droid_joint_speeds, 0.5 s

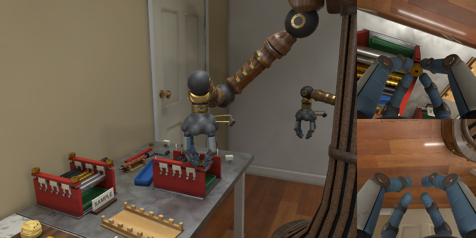R joints -50 -24 51 116 18 -100 -66, 421 -357 725, 0 -1 -100, 32 95 -1, 31, tips 0 -25 178, 26 0 179, 0 26 178, -26 0 179. L joints 24 46 87 115 -49 -110 -130, 125 730 909, 0 0 -100, -100 -1 0, 26, tips 0 23 178, 23 1 179, 0 -22 178, -22 -1 178. Torso joints 415. Base. Camera -685 1362 1309, 81 -54 -23, -56 -83 -3

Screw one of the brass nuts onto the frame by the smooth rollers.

[0.00, 0.00, 0.00, 0.01, 0.00, 0.00, 0.00, 0.84, 0.000, 0.000, 0.000, 0.000, 0.000, 0.000, 0.000, 0.000, 0.000, 0.000, 0.000, 0.000, 0.01, 0.38, 0.27, 0.00, -0.29, 0.34, 1.70, 0.81, 0.000, 0.011, 0.000, 0.010, 0.000, 0.000, 0.000, -0.010, 0.002, -0.010, 0.002, 0.000, -0.002, 0.000, 0.000, 0.000]
